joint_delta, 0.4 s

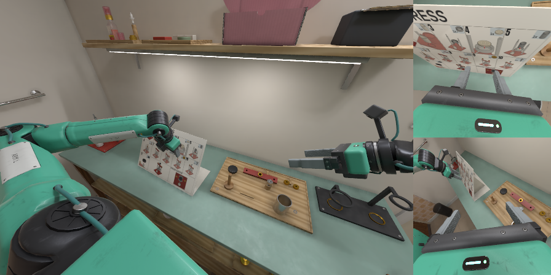R joints 57 24 -30 119 -96 87 12, 509 -17 385, 13 81 -58, 91 -33 -25, 110. L joints 58 91 -56 132 -109 84 41, 444 459 224, 32 18 -93, 0 -98 -18, 55. Torso joints 629. Base. Camera 126 50 657, 67 46 -58, 56 -83 0

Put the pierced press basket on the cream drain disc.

R500500500500500500500500 L500501500500500499500500 B525414501
